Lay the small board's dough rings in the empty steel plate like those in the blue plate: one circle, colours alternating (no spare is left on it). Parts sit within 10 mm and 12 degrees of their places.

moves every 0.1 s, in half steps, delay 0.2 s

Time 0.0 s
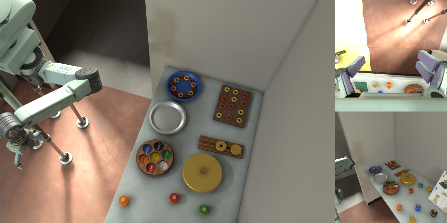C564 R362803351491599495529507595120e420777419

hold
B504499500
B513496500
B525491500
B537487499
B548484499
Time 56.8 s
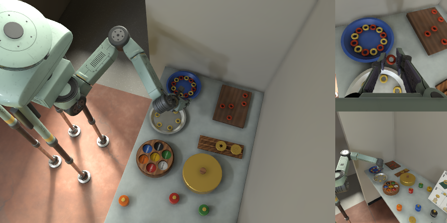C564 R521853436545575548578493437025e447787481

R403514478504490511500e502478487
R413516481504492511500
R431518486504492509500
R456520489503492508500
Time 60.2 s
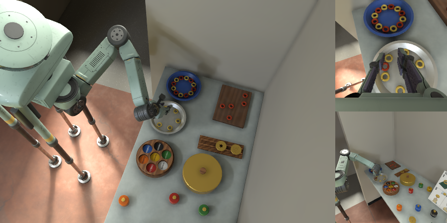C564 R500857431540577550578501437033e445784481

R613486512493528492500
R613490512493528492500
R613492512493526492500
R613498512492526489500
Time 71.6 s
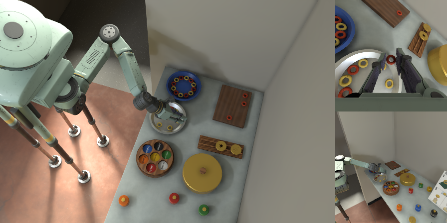C564 R515856414572569499528469409025e432800495

hold
hold
hold
hold
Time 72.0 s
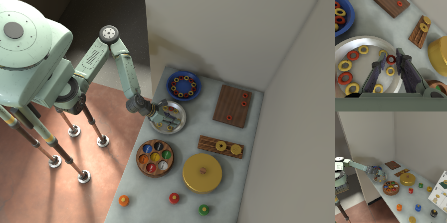C564 R509859412573569497528467410025e431804496

R501518498
R500532500e505514498
R500530500
R500518500
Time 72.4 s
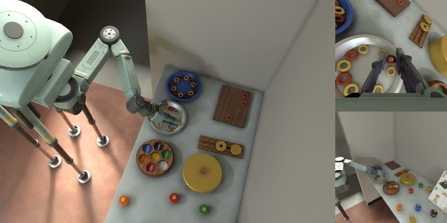C564 R509862411572569497528467410025e431805496

R500508500
hold
hold
R500500500500502500507
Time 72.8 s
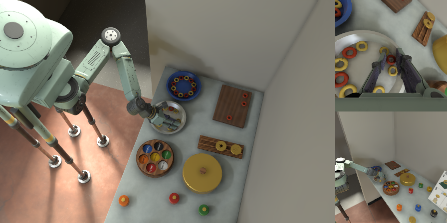C564 R509865411573569497528467410025e432807496

hold
hold
hold
R502496501
R504488502
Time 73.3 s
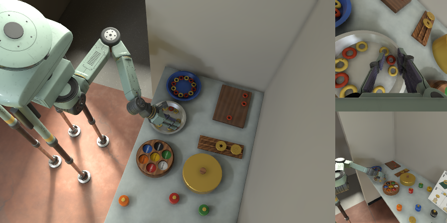C564 R509865411573569497527467409032e432807496

R516474504502502501500
R535464506502506501500
R558462509503510499500
R578464514504512500500e510468489
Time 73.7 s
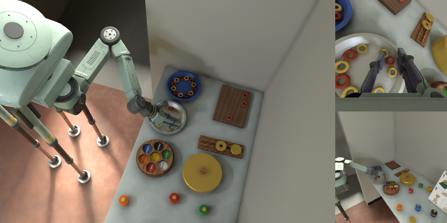C564 R511862412572569497526468409033e431805496

R590470516504512500500e515468488
R597476517503512499500e525482481
R599484516503512499500e530490481
R599488516503512499500
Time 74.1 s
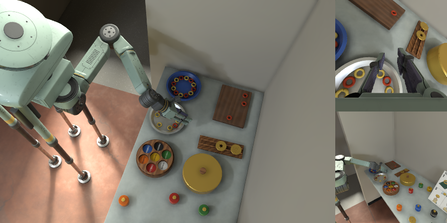C564 R526855415572570493519471406033e433798494

R597494517504512500500
R601496517504512500500
R597500515503512499500
R599504516503512499500
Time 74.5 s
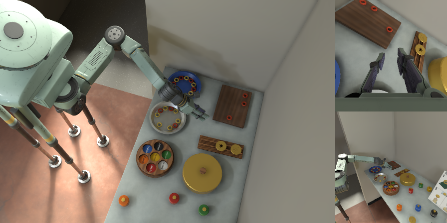C564 R547852418570570488511473404033e441797489

R594510514503512499500
R587516510504512500500
R563520507505510498500
R541522503503508499500
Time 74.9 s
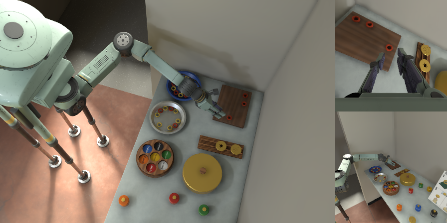C564 R568852421569570483502475403033e451800482

R521518499503506499500
hold
R503502499
R500500500
